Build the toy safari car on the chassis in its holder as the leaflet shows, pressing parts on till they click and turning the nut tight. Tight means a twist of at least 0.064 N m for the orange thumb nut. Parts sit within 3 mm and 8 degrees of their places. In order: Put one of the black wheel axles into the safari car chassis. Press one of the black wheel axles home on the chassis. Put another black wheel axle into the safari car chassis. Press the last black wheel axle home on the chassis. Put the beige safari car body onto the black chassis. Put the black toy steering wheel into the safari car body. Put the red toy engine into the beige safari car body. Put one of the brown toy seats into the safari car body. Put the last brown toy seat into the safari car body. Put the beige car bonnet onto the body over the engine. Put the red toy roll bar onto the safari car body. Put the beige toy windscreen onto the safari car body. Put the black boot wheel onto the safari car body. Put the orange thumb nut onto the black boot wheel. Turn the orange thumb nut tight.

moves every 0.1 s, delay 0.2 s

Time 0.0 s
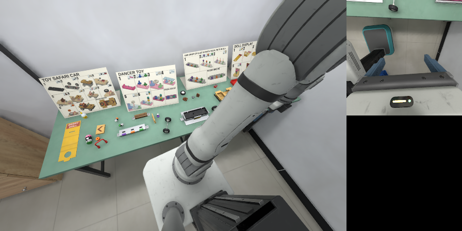C556 R611626337499600499590501544110e543518297

hold
B500500502
B499500506
B498500513
B498500524
B497500533
R499500501 B496499543
B495499552
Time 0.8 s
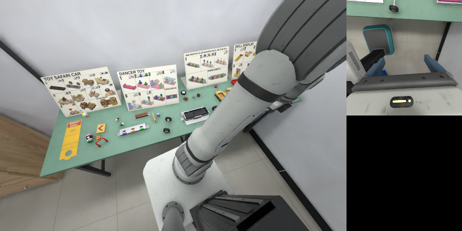C556 R611626337499600500590501544110e543518297

B494499561
R499500501 B493498569
B493498577
B492498585
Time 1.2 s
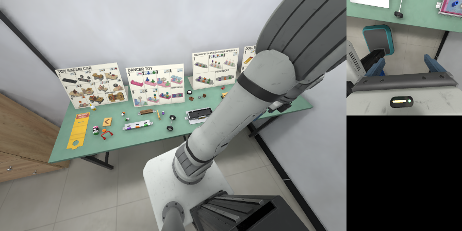C556 R611626337500600500590501544110e543518297

B491497591
R501500500 B491497598
B492497604
B491495608
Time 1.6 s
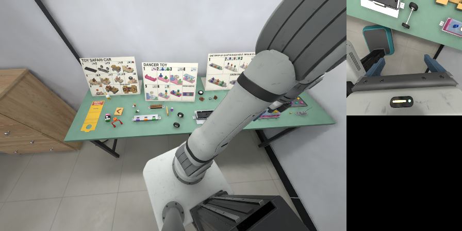C556 R611626337500600499590501544110e543518297

R499500501 B488492610
B489494610
R499500500500499500500 B491496610
B487491607
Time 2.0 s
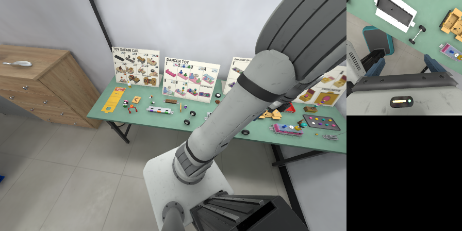C556 R610626338500600499590501544110e543518297

B485489601
B488496591
R492497502 B488494599
B486489596
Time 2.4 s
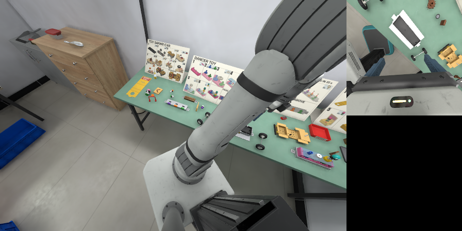C556 R609627338499600499590501545110e540518298

B489494594
B492496596
B488489590
B488489583
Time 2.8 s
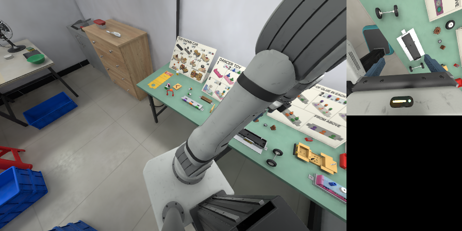C556 R609627338498600500589502545110e540518298

B492496573
B492493580
B491489577
B494493573
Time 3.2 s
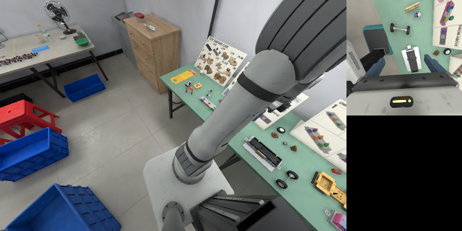C556 R610627338499600499589502545110e539518298

B497494572
B496490566
B497489565
R503501499 B498491563
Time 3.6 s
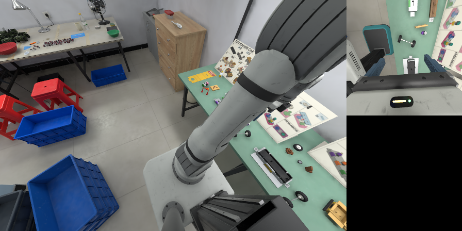C556 R611625337500600499589500545110e545517297

B496489558
R502500499500501500500 B495487549
B496490541
R496499501 B496489535
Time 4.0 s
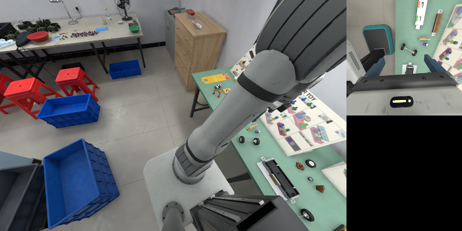C556 R611626337500600499590500545110e545518297

B496488526
B497488517
hold
R498499500 B494488504
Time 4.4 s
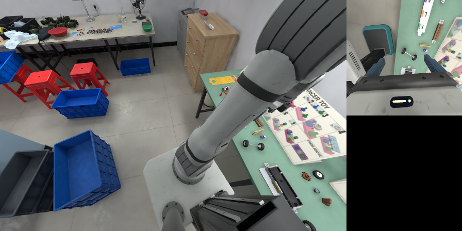C556 R611626337500600499590500544110e544518297

B488488498
B479489487
B472490474
R501500499 B465491462
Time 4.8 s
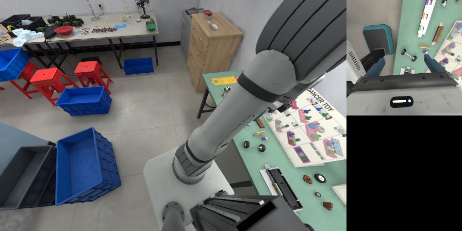C556 R611626337500600499590501544110e543518297

B459492451
B453493442
B449495434
B445497428
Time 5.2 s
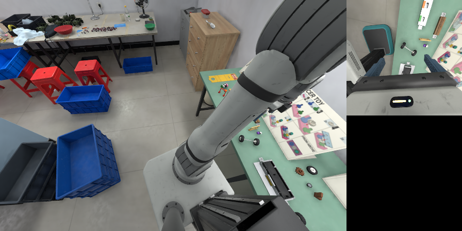C556 R611626337500600499590501544110e544518295

R501500499 B443499425
B442500424
B442502425
B443503428
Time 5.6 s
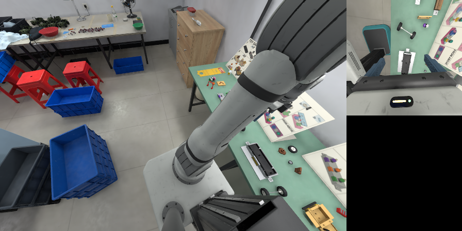C556 R611626337499600499590501544110e543518297

B446505432
B450505437
B454507445
R499500501 B459508456
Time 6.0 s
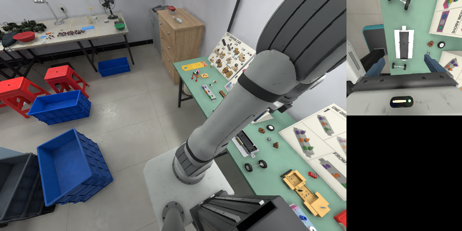C556 R611626337499600499590501544110e545518295

B466508466
R499500502 B473509476
B480510491
R498500501 B487510502
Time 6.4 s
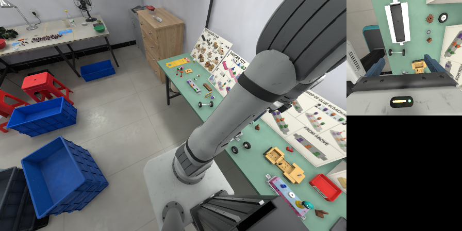C556 R611626337499600500590501544110e543518298

hold
hold
hold
hold
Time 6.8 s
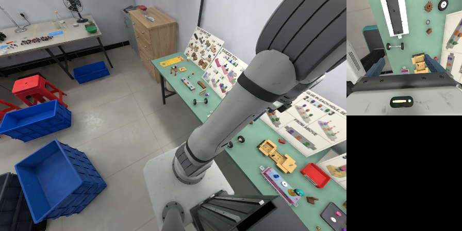C556 R611626337499600500590501544110e543518297

hold
R498508497500503500460 B500500500
R495517493500507500460
R493525490500519500460
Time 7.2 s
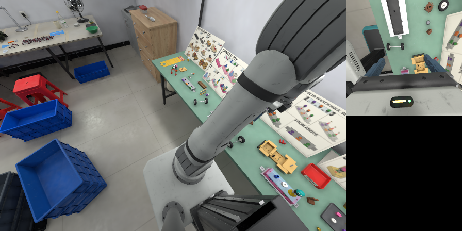C556 R611626337499600499590501544110e543518297

R494527488500530500460
R493528488500538500460
R493529488500541500460
R492529488500542500460
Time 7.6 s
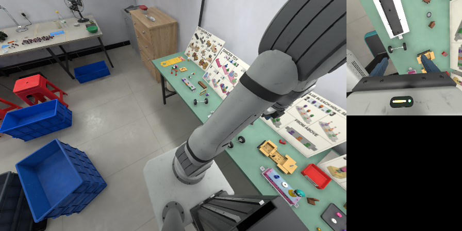C556 R609635334499600499598501521088e545518298

R493528487500542500460
R493528488500542500465
R494529489500541499500
R494530491500541499500
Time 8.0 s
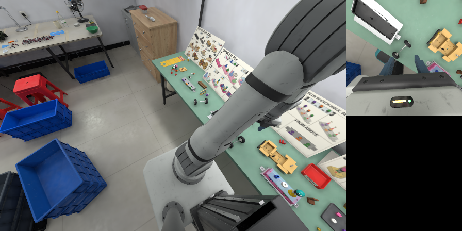C556 R606645329499600500595500470056e549520299

R495531493500540500500
R497534495501533500500
R499536496501524500500
R499529498500513500500
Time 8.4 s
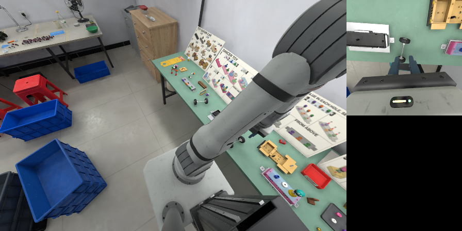C556 R603657325500600500563500423026e556523301

R499519499
R499509500
R500503500
hold
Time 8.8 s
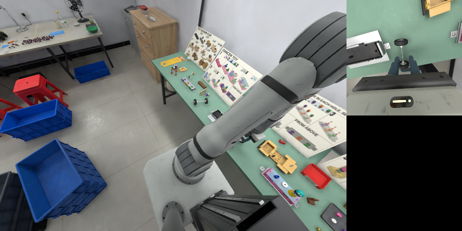C556 R603670323500600500538500407026e565528305

hold
hold
R493504502
R488510503
R490523503
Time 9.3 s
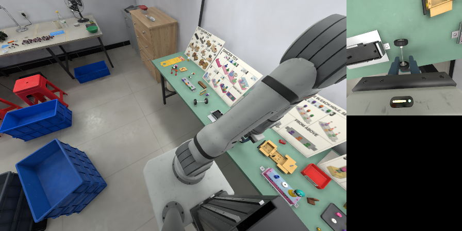C556 R603672324500600500538500408026e566529305

R496533501
R500532500
R500522500
R500510500
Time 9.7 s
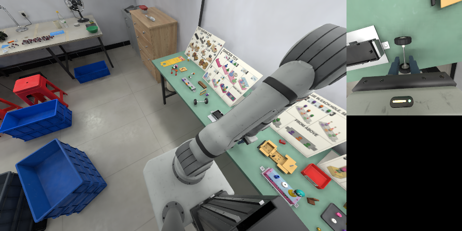C556 R599682324500600500538500408026e571533310

hold
hold
R500499500500500500474
hold
hold
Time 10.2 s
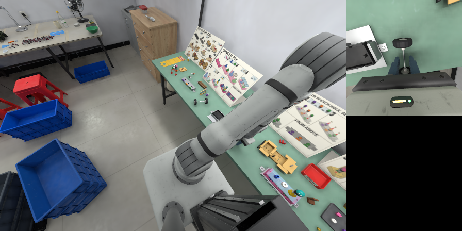C556 R599686324500600500538500408026e575538312

hold
hold
hold
hold
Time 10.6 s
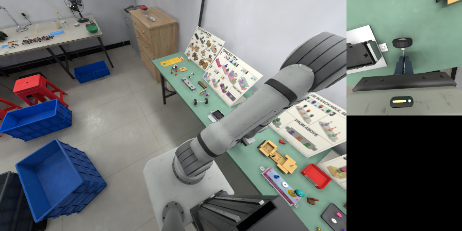C556 R599685324500600500538500408003e575537312

hold
R500492500
R499481502
R498467510500498500500
R496461521500495500500
R493468537500492500500
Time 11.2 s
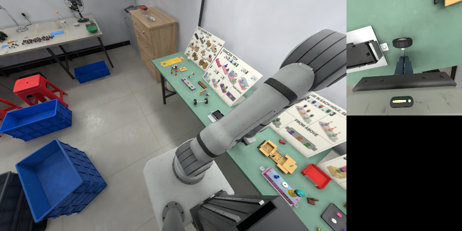C556 R599682324500600500538500408003e572535311

R491481550500491500500
R491493552500493500500
R493500545501496500500
R495503529501498501500
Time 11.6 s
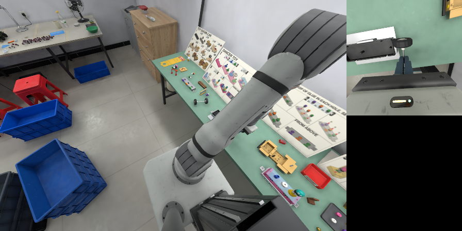C556 R597670338500600499547499412003e561529313

R498504516
R499503506
R500503502
R500502500
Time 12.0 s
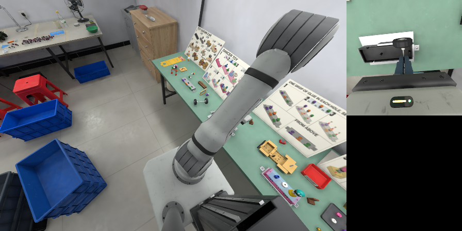C556 R594670351500600500550500414003e560531320

hold
hold
hold
R500500500
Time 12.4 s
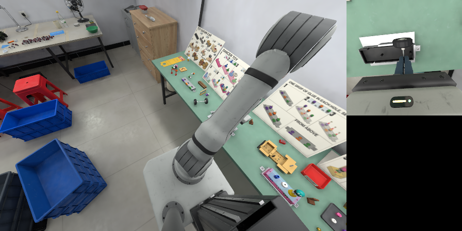C556 R594671351500600500550500414003e560532320

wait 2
R503508501498500504500
R505516501496499507500
R504522501495499509500
R500521499496499507500
R497514498497500504500
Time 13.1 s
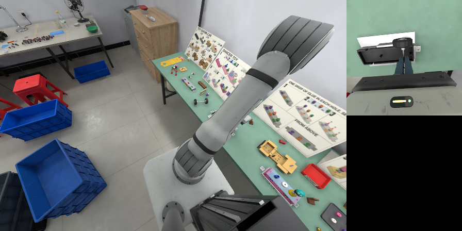C556 R595674352495600497551500414003e564535323

R497506498499500501500
R498502499501500499500
R499502499502500497500
R500504500503500495500
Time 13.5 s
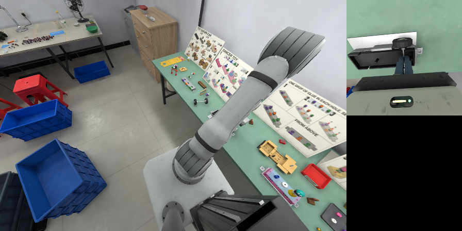C556 R595681351488599493551500414003e569540326

R500505500504500493500
R500506500504500493500
R501505501503500494500
R501503501
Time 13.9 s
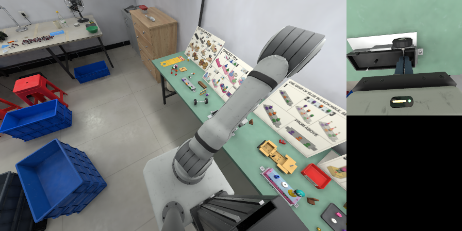C556 R595682351495600497551500414003e568539326

R500502501501500499500
hold
hold
R500502501500500500510
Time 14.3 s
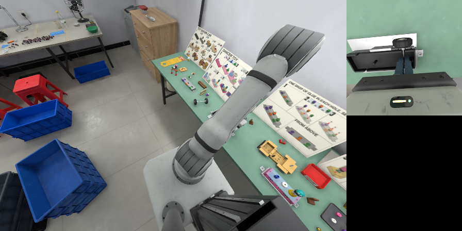C556 R595683351500600500551500414003e567539326

R500502501500500500508
hold
hold
hold
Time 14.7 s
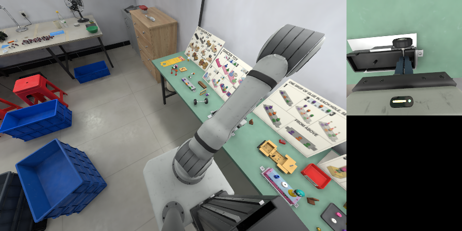C556 R595683351500600500551500414007e567539326

hold
hold
hold
R500493500
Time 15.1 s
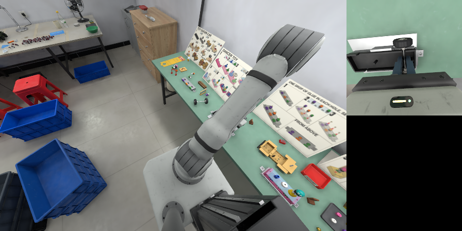C556 R595683352500600500551500414011e567539326

R500481500500500500515
R497462505500501500500
R491451512500502500500
R481452526500505500500
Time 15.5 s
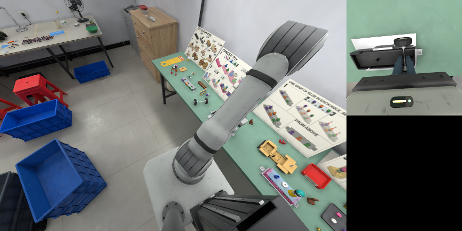C556 R595678351500600500551500414011e565537325

R472463539500508500500
R465476549500511501500
R462487554500511501500
R461494555500511501500
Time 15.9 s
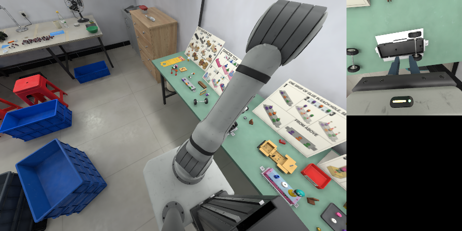C556 R586661363501600500544500410026e552527320

R461499556500511501500
R461502555501512501500
R461505555501512500500
R461511554501511500500
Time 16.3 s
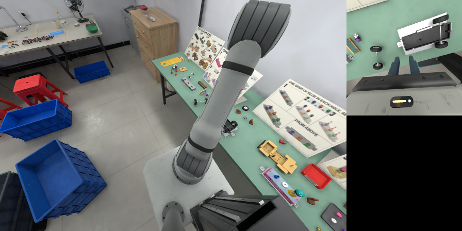C556 R571658385500600499529499404026e543529329

R464519552500510501500
R471529542500507501500
R480535529501504501500
R489530515501502500500
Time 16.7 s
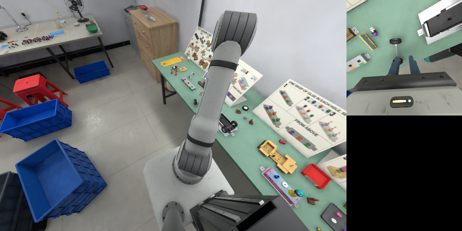C556 R556663406500600499514499401026e537536342

R496520506
R500510501
hold
hold
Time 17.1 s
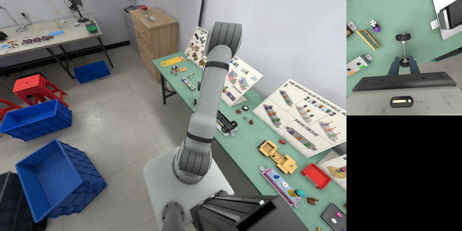C556 R551674412500600499512499401026e536544352

R500500500
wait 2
R503505499
R505512498
R504521499
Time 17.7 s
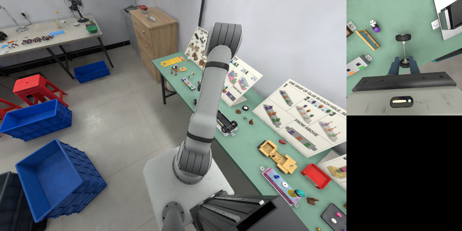C556 R551674412500600500512500401026e536545353

R501525500
R500522500
R500516500
hold
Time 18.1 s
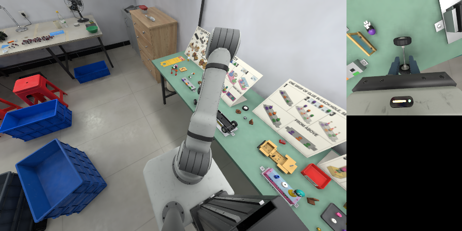C556 R553683411500600500512500401026e538549356

R500502500
hold
R500500500500500500474
hold
hold
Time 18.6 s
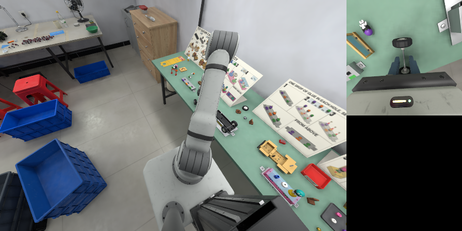C556 R553686411500600500512500401026e538552358

hold
hold
hold
R499500500
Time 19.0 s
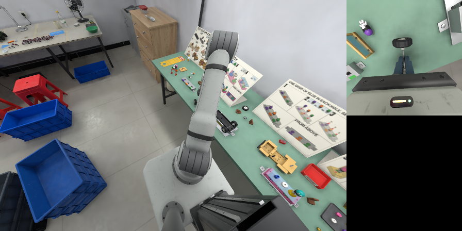C556 R553686411500600500512500401006e538552358

hold
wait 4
R501500500
hold
hold
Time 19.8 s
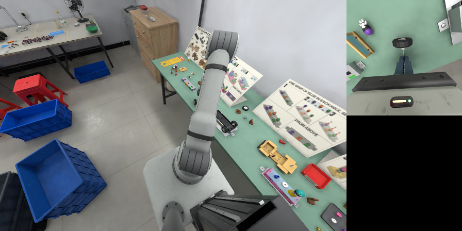C556 R552686411500600500512500401003e538552358

hold
R500490500
R501478499500499500500
R502460497500497500500
R505449492500495500500
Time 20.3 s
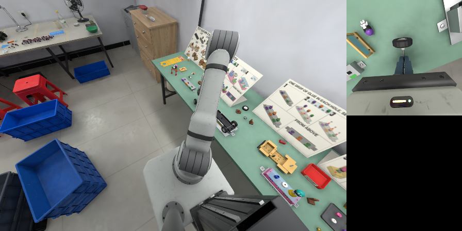C556 R553685411500600500512500401003e538551358

R511443484500491500500
R518445475500488500500
R528458464499487500500
R534473456499487500500
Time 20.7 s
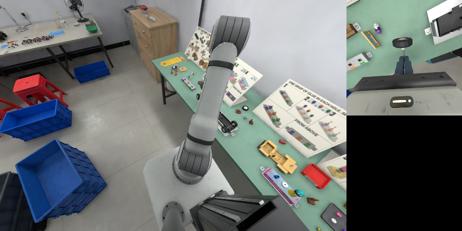C556 R555666408500600500519500402003e537539347

R539491450499487500500
R539505450500487500500
R535524454500488500500
R529539463499489499500
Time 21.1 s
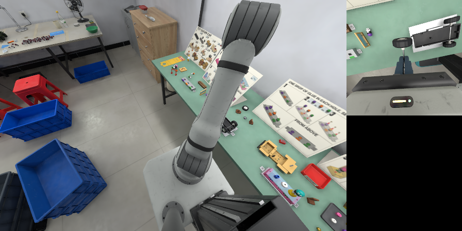C556 R570654390500600500539500408003e540529332

R519548477499492499500
R509547489
R502534497
R500519499
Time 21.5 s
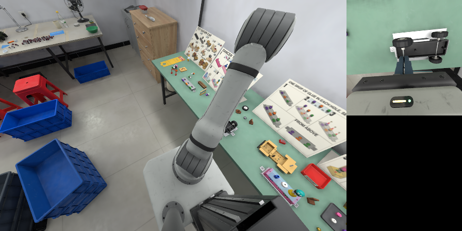C556 R580670377500600500551500414003e550533331

R500508500
R500504500
R500502500
hold
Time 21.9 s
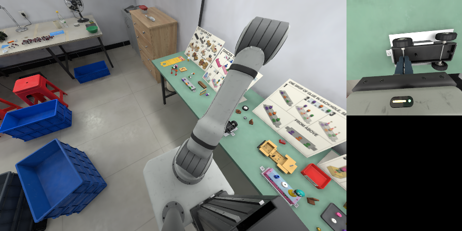C556 R580677376500600500551500414003e554538337

R500500500
hold
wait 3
R501501501498500504500
R502503501496500508500
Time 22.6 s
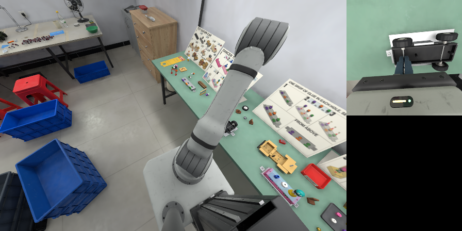C556 R580678376500600500551500414003e554538337

R502506501495500509500
R500508499496500508500
R498506498
R497503498499500501500
